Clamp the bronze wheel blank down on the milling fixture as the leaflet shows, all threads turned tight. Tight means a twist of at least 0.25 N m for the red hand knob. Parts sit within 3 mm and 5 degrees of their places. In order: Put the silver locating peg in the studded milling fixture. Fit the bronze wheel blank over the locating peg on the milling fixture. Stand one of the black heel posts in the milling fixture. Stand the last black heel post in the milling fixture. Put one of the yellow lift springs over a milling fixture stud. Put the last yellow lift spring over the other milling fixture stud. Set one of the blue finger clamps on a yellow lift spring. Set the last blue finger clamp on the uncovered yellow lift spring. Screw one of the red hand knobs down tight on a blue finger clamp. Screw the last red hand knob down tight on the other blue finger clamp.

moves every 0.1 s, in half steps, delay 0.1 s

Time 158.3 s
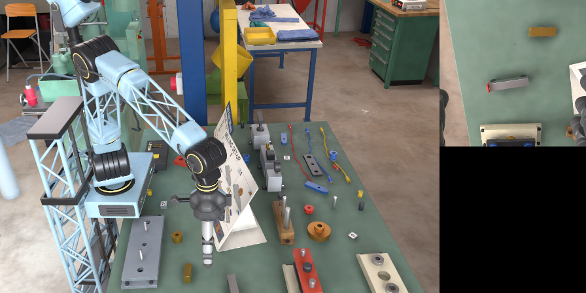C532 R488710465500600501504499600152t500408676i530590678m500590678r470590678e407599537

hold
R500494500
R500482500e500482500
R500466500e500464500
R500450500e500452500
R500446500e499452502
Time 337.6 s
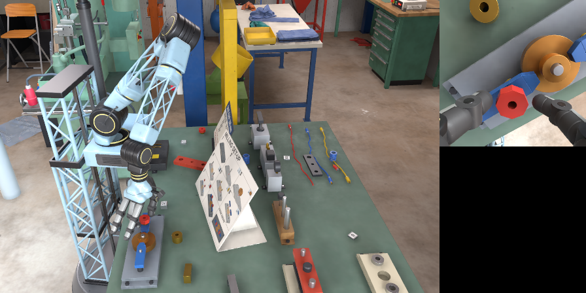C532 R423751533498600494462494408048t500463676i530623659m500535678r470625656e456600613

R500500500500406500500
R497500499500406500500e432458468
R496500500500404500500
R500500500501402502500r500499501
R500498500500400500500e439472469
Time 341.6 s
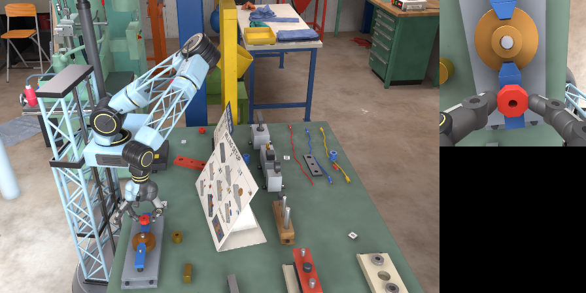C532 R424751533494600501403494525033t500471675i530597676m500528678r470595676e482628619

R497500497502594499500e531552491
R497500497502596499500
R497500497502598499500
R497500499500598500500e519540489
R496500500500598500500
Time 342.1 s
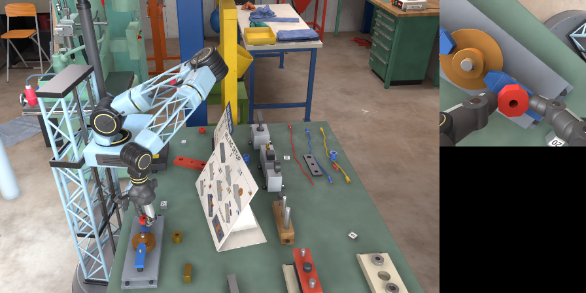C532 R424751533498600505461495592033t500471675i530597676m500528678r470595676e488639617

R496500500502596499500e518540487
R496500500502596499500
R496500500502586499500
R496500501502554499500
hold
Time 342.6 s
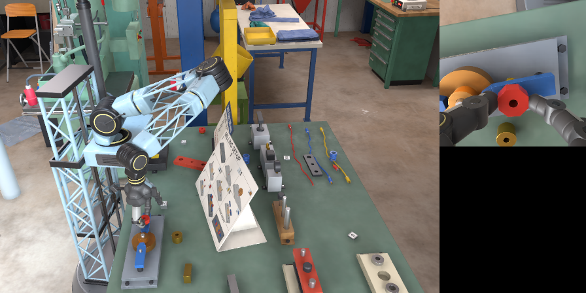C532 R424751533502600505532494594033t500471675i530597676m500528678r470595676e492646615

R498500501
hold
Rt500509497m500486496
R498500501500498500500t500504499m500493498e504510500
R498500501500496500500t500499500m500499500e503506501
R498500501501494502500m500501500
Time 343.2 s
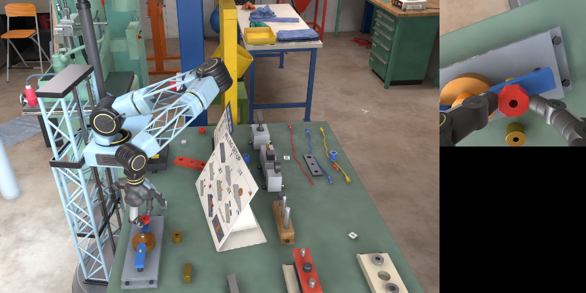C532 R424751533502600505533494594034t500471675i530597676m500528678r470595676e492647615

R498500501500492500500t500499500
R498500501500468500500t500499500m500501500
R500500500500436500500t500498500m500501500e490476502
R502500499500412500500t500494500i500505497m500505500r500505497
R502500499500404500500t500493500i500515491m500505499r500517491e489470511
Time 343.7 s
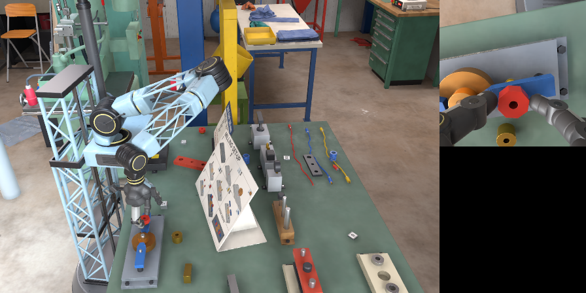C532 R423751533500600506503494600039t500468676i530597676m500531678r470595676e490643615

R501500502500404500500t500495500i500520487m500503499r500517491
R501500502498404501500t500498500m500501500r500516490
R500498500498406501500i500513490r500512491e482460513
R500498500498406501500i500509493r500510492
R503500501501404502500r500509493e478462510
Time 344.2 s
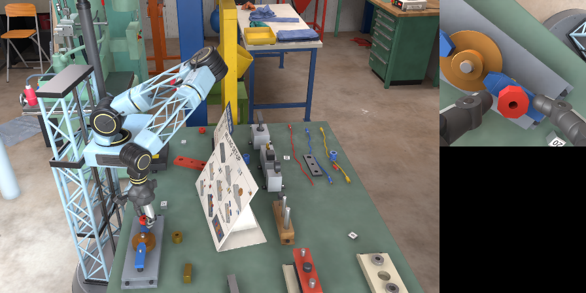C532 R423751533496600503423495563048t500463676i530621660m500535678r470619662e485633617

R501500502501404502500i500503497
R500500500498406501500i500501499r500503497e471454507
R501500502498408501500
R499500503500408500500r500503498e464448501
R499498503500408500500r500504496
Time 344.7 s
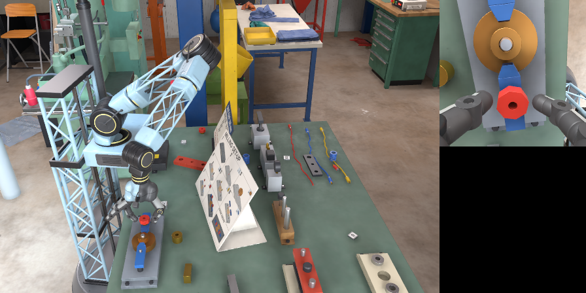C532 R424752533494600499400494494048t500463676i530625657m500535678r470621660e477621618

R497498499500408500500r500503497e457446493
R500498500500408500500
R500500500498410501500
R498500501498410501500e442442483
R496500501500408500500
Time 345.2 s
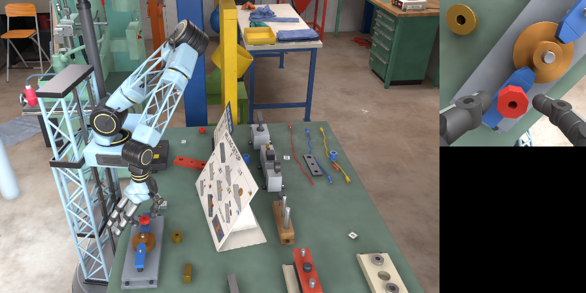C532 R423751533497600495441494420048t500463676i530625657m500535678r470625656e464606615

R501500502501408502500
R500498500500408500500e435452475
R498498501500408500500
R498498501500408500500
R497500499500406500500t500501500m500499500
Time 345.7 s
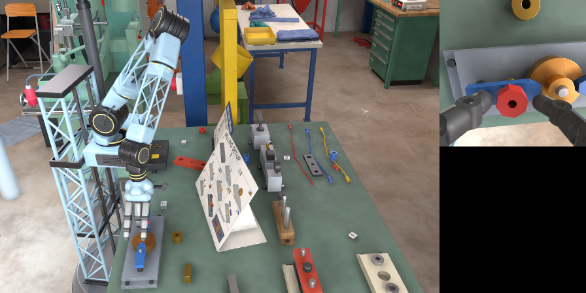C532 R423751533501600494509494401048t500463676i530625657m500535678r470625656e448594608

R497500499500404500500t500504500m500495500e436466466
R499500498500402500500t500505500
R499500498500400500500m500495500
R499498498500400500500t500504500m500495500e446480471
R497498499500404500500t500504500
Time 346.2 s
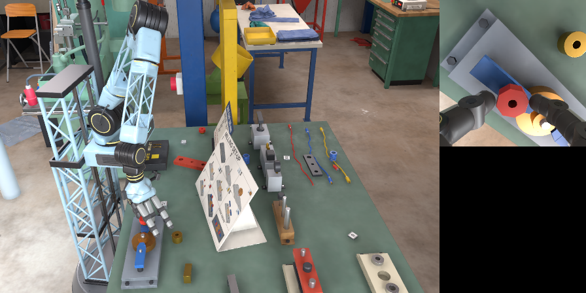C532 R423752533505600497581494441039t500467676i530625657m500530678r470625656e432587600

R500500500500434500500t500502500i500499501m500495499r500499501
R500500500500476500500t500509498i500495504m500484495r500494505
R501500502500534500500t500518494i500493506m500471488r500493506e519504510
R501500502500576500500t500523491i500492506m500463483r500493506
R501500502500598500500i500492506m500465484r500492506e552518530
